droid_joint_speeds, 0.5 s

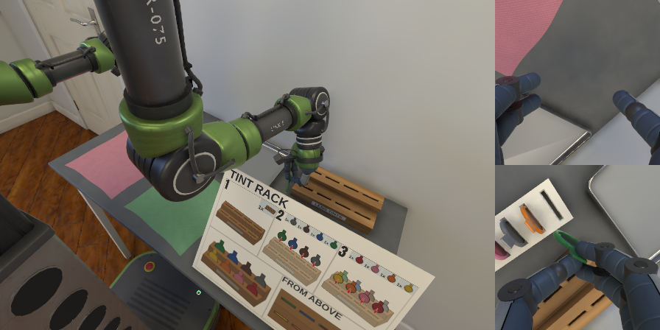R joints 22 -6 93 -26 -99 -67, 385 -366 126, 16 14 -98, 70 68 21, 0, tips 0 -4 144, 12 6 146, -12 4 145. L joints -10 -13 103 -31 -50 -132, 474 197 168, 17 0 -99, 89 42 15, 69, tips 0 44 146, 12 -43 147, -12 -43 147. Torso joints 845. Base. Camera -113 -402 661, 65 23 -72, 40 -91 7

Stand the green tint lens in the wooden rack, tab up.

[0.00, 0.22, -0.17, -0.02, 0.44, -0.95, 1.00, 0.000, 0.000, 0.000, 0.000, 0.000, 0.000, 0.000, 0.000, 0.000, 0.00, 0.00, 0.00, 0.00, 0.00, 0.00, 0.45, 0.000, 0.000, 0.000, 0.000, 0.000, 0.000, 0.000, 0.000, 0.000, 0.000, 0.000, 0.000, 0.000]
